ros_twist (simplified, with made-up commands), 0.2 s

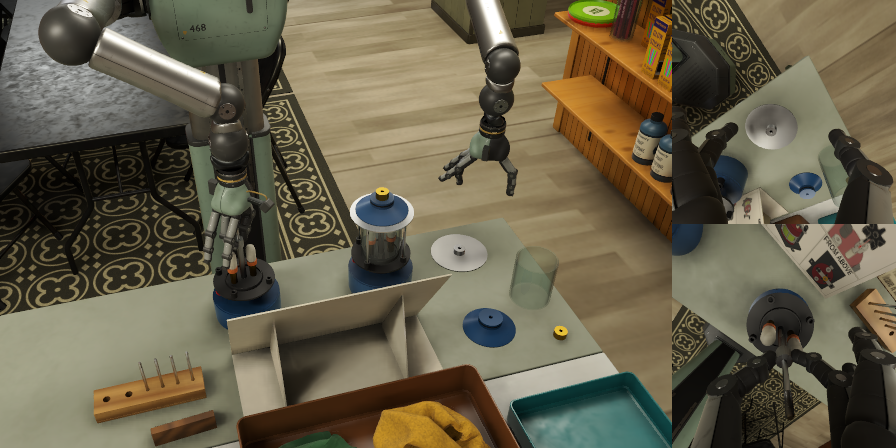R 473 -55 214, 5 -4 -100, 73 -68 6, 13, tips 0 -17 145, 23 79 145, 0 14 147, -23 78 145. L 377 560 159, 1 0 -100, 62 78 1, 106, tips 0 63 145, 23 -102 129, 0 -61 147, -23 -101 131. Base. Camera 1596 -135 1146, -75 20 -63, 27 96 -2

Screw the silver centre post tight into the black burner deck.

right_twist: {linear: {x: 0.000, y: 0.000, z: 0.000}, angular: {x: 0.02, y: 0.00, z: -1.59}}
right_gripper: {position: 0.000}
right_thumb: {thumb_x: 0.000, thumb_y: 0.018, thumb_z: -0.008}
right_index: {index_x: 0.000, index_y: 0.000, index_z: 0.000}
right_middle: {middle_x: 0.000, middle_y: -0.031, middle_z: -0.018}
right_ring: {ring_x: 0.000, ring_y: 0.000, ring_z: 0.000}
left_twist: {linear: {x: 0.000, y: 0.000, z: 0.000}, angular: {x: 0.00, y: 0.00, z: 0.00}}
left_gripper: {position: 0.106}
left_thumb: {thumb_x: 0.000, thumb_y: 0.000, thumb_z: 0.000}
left_index: {index_x: 0.000, index_y: 0.000, index_z: 0.000}
left_middle: {middle_x: 0.000, middle_y: 0.000, middle_z: 0.000}
left_ring: {ring_x: 0.000, ring_y: 0.000, ring_z: 0.000}
cmd_vel: {linear: {x: 0.000, y: 0.000}, angular: {z: 0.00}}
